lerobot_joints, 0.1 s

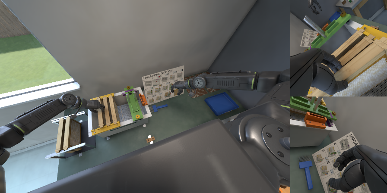R joints 92 83 -131 107 91 -17 -18, 423 -361 296, 0 0 -100, 82 57 0, 24, tips 13 21 104, 20 57 105, 5 57 105, -9 34 56, -18 33 50. L joints 59 48 -89 82 111 -48 -74, 483 181 249, 0 -1 -100, -1 100 -1, 21, tips 12 -23 104, 20 -57 105, 5 -57 105, -9 -36 47, -18 -35 43. Torso joints 933. Base. Head -19 57. Camera 121 -23 864, 51 -18 -84, -33 -94 0
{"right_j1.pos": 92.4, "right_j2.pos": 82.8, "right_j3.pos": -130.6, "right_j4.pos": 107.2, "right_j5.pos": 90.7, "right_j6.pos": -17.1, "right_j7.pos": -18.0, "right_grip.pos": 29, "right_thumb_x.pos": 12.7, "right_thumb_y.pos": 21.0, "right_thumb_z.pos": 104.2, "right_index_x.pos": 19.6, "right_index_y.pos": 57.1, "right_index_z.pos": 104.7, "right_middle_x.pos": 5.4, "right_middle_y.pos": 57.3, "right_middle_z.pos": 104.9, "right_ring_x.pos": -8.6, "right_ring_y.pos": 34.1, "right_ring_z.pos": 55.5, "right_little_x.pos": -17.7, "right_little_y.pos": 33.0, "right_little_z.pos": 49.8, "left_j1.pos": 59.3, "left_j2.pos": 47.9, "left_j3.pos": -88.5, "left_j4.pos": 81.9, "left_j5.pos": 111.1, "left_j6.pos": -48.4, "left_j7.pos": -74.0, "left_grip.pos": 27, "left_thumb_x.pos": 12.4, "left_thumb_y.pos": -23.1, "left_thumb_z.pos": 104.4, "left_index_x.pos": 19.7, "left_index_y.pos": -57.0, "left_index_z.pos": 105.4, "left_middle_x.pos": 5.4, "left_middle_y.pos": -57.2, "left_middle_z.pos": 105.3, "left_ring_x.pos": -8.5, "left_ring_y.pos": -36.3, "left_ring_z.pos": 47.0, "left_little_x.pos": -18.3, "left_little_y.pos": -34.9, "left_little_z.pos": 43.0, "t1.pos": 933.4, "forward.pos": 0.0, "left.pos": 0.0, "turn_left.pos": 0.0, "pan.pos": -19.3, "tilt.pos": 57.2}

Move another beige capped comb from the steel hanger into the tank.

{"right_j1.pos": 92.4, "right_j2.pos": 82.9, "right_j3.pos": -130.6, "right_j4.pos": 107.3, "right_j5.pos": 90.7, "right_j6.pos": -17.1, "right_j7.pos": -18.1, "right_grip.pos": 29, "right_thumb_x.pos": 12.9, "right_thumb_y.pos": 21.1, "right_thumb_z.pos": 104.2, "right_index_x.pos": 19.6, "right_index_y.pos": 57.1, "right_index_z.pos": 104.7, "right_middle_x.pos": 5.4, "right_middle_y.pos": 57.4, "right_middle_z.pos": 104.9, "right_ring_x.pos": -8.7, "right_ring_y.pos": 33.9, "right_ring_z.pos": 54.7, "right_little_x.pos": -17.4, "right_little_y.pos": 33.0, "right_little_z.pos": 49.9, "left_j1.pos": 59.2, "left_j2.pos": 48.0, "left_j3.pos": -88.5, "left_j4.pos": 82.2, "left_j5.pos": 110.9, "left_j6.pos": -48.2, "left_j7.pos": -73.9, "left_grip.pos": 8, "left_thumb_x.pos": 14.7, "left_thumb_y.pos": -49.2, "left_thumb_z.pos": 94.3, "left_index_x.pos": 18.2, "left_index_y.pos": -43.7, "left_index_z.pos": 101.1, "left_middle_x.pos": 4.4, "left_middle_y.pos": -44.2, "left_middle_z.pos": 100.1, "left_ring_x.pos": -8.6, "left_ring_y.pos": -36.5, "left_ring_z.pos": 46.8, "left_little_x.pos": -18.0, "left_little_y.pos": -35.0, "left_little_z.pos": 43.2, "t1.pos": 933.7, "forward.pos": 0.0, "left.pos": 0.0, "turn_left.pos": 0.0, "pan.pos": -19.3, "tilt.pos": 57.2}
